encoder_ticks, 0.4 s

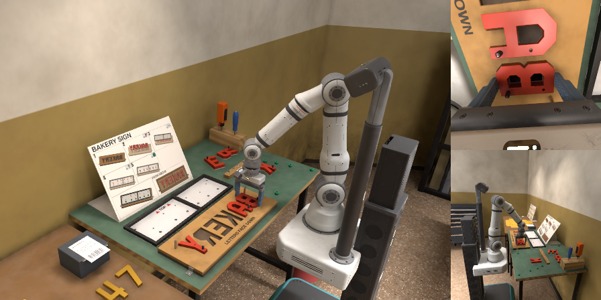R joints -28 1 139 0 39 -63, 332 147 856, -1 0 -100, 100 2 -1, 95. Torso joints 373. Base. Camera -340 1349 1762, 49 -74 -45, -82 -58 6
1726,2065,3635,2050,2495,1332,95,373,0,0,2048

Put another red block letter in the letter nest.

1725,2066,3636,2050,2493,1333,106,373,0,0,2048
